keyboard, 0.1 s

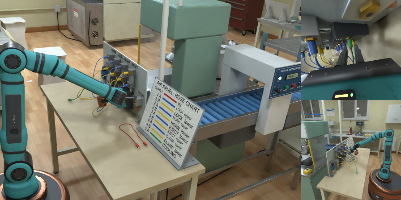R -123 873 1783, 6 48 88, 27 84 -47, 21. Camera 984, 2 44 90, 100 -5 0

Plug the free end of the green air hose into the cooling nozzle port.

> a13 r9 s21 k1 l1 z18
